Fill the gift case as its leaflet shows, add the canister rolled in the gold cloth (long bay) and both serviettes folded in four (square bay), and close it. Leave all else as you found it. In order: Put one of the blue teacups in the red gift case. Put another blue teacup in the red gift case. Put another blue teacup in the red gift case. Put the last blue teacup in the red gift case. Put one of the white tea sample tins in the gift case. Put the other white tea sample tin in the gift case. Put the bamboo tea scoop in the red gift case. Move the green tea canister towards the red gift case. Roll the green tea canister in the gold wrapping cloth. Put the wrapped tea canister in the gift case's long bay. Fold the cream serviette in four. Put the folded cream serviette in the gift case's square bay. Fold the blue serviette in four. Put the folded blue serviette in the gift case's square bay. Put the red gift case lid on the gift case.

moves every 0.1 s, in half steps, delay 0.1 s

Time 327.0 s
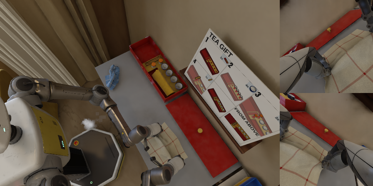C566 R534776258500600500587500549000t517543635i523553635m506554635r488552632e478698167 L509784300499600499413499451000t517456635i525448635m507448636r489448631e422737350

Rt503523490 L497504501t501488496
Rt503523491 Lt501488496
Rt503523491 L497506501t501488496
Rt503523491 Lt501488496
Rt503523491 Lt501488496
Rt503523491 Lt501488496
Rt503523490 Lt501488496
Rt503523490 Lt501488496
Rt503523491 Lt501488496
Rt503523491 Lt501488496
Rt503523491 Lt501488496
Rt503523491 Lt501488496
Rt503523491 Lt501488496
Rt503523491 Lt501488496
Rt503523490 Lt501488496
Rt503523490 Lt501488496
Rt503523491 L496504503t501488496
Rt503523491 Lt501488496
Rt503523491 L497506501t501488496
Rt503523491 Lt501488496
Rt503523491 Lt501488496
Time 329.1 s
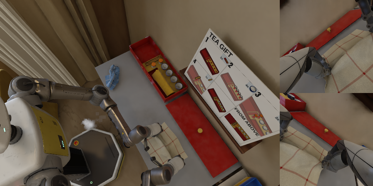C566 R534776258500600500587500549000t517543635i523553635m506554635r488552632e478698167 L509784300498600499413498451000t517456635i525448635m506449636r489449631e422737350

Rt503523490 Lt501488496
Rt503523490 Lt501488496
Rt503523491 Lt501488496
Rt503523491 Lt501488496
Rt503523491 L497498501t501488496
Rt503523491 Lt501488496
Rt503523491 Lt501489496
Rt503523491 L496494500t501488496
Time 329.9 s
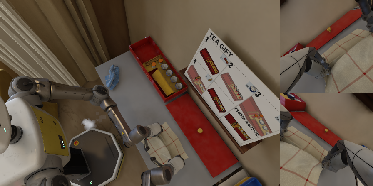C566 R534776258500600500587500549000t517543635i523553635m506554635r488552632e478698167 L509784300498600500413498451000t517455635i525447635m506450635r489449631e422737350

Rt503523490 L496488500t501488496
Rt503523490 L497482501t501489496
Rt503523490 L499482502t501489496
Rt503523491 L499482502t501489496
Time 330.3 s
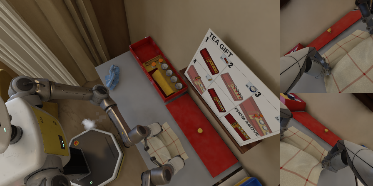C566 R534776258500600500587500549000t517543635i523553635m506554635r488552632e478698167 L509782300498600499413498451000t518455635i525447635m506450635r489449631e422737350

Rt503523491 L497482501t501489496
Rt503523491 L498482499t500499500i500498500m500495500r500496500
Rt503523491 L500482500
Rt503523491 L499484502i500499500
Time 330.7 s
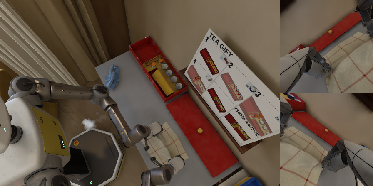C566 R534776258500600500587500549000t517543635i523553635m506554635r488552632e478698167 L509779300498600499413498451000t517456635i525446635m506448635r489447631e423736350

Rt503523491 L497488501t501497499
Rt503523490 L497492501i500499500
Rt503523490 L497496501498500499500
Rt503523491
